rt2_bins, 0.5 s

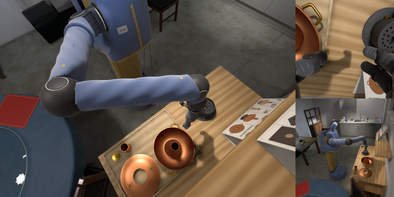R 829 -55 203, 12 13 -98, -14 98 11, 63, tips 0 -43 177, 15 42 178, -15 42 178. Base. Camera 869 -349 978, -37 20 -91, 61 79 -8

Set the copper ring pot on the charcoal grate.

0 144 39 138 129 113 143 149 128 128 128 128 128 128 128 128 128 128 128 128
